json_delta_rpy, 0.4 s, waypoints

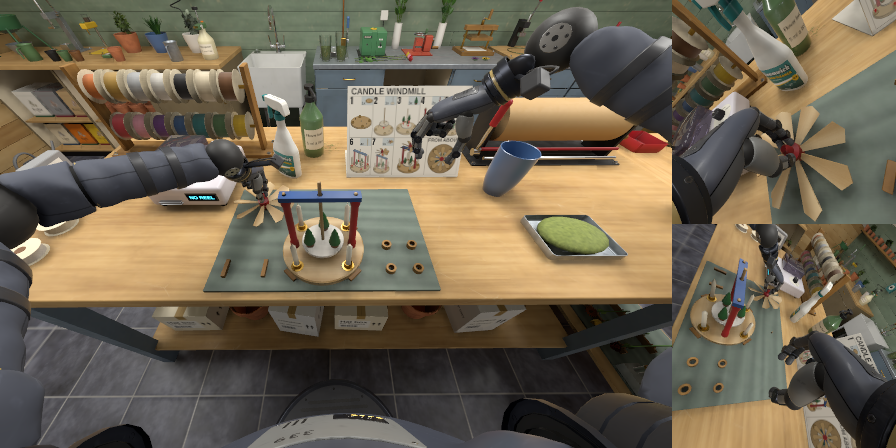R 549 -238 260, 0 -1 -100, 50 87 -1, 45, tips 15 16 125, 24 77 125, 7 77 125, -10 40 66, -21 39 59. L 652 194 72, 0 0 -100, -100 -3 0, 10, tips 15 -32 125, 24 -57 125, 7 -58 125, -10 -40 66, -21 -39 59. Base. Head -3 49. Camera 128 -4 523, 66 -3 -75, -5 -100 0

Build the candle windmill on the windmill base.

{"right": {"position": {"x": 0.0, "y": -0.1, "z": 0.0}, "thumb": {"thumb_x": 0.1, "thumb_y": 0.1, "thumb_z": 0.0}, "index": {"index_x": 0.0, "index_y": 0.7, "index_z": 0.0}, "middle": {"middle_x": 0.0, "middle_y": -0.2, "middle_z": 0.0}, "ring": {"ring_x": -0.1, "ring_y": -0.1, "ring_z": 0.0}, "little": {"little_x": 0.3, "little_y": 0.0, "little_z": -0.1}}, "left": {"position": {"x": 0.1, "y": 0.0, "z": 21.6}, "grip": 0.00, "thumb": {"thumb_x": 0.0, "thumb_y": -7.5, "thumb_z": -2.0}, "index": {"index_x": -1.1, "index_y": 2.8, "index_z": -1.2}, "middle": {"middle_x": 0.0, "middle_y": 4.5, "middle_z": -2.0}, "ring": {"ring_x": 0.0, "ring_y": -0.3, "ring_z": -5.1}, "little": {"little_x": 1.0, "little_y": 0.0, "little_z": -3.0}}, "head": {"pan": -0.1, "tilt": 0.0}}
